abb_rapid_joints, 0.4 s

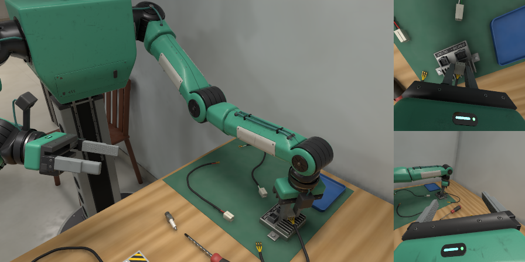R joints 20 30 -8 124 -114 53 -37, 596 -159 1158, 65 74 -15, 73 -57 36, 110. L joints 60 -2 1 37 -5 -103 -26, 776 238 900, -12 6 -99, 46 89 0, 25. Torso joints 708. Camera 1061 -300 1499, -67 52 -53, 62 79 0
T_ROB_R: MoveAbsJ [20.4,30.2,-8.5,123.8,-114.0,53.4,-37.3], vmax, fine, tool0;
T_ROB_R: g_MoveTo 110.0;
T_ROB_L: MoveAbsJ [60.0,-2.1,0.6,36.7,-4.8,-103.3,-26.4], vmax, fine, tool0;
T_ROB_L: g_MoveTo 25.2;
Set_torso [708.3];

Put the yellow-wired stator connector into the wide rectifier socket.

T_ROB_L: MoveAbsJ [59.6,-2.2,0.5,38.4,-4.9,-104.0,-26.3], vmax, fine, tool0;
T_ROB_L: g_MoveTo 0.0;
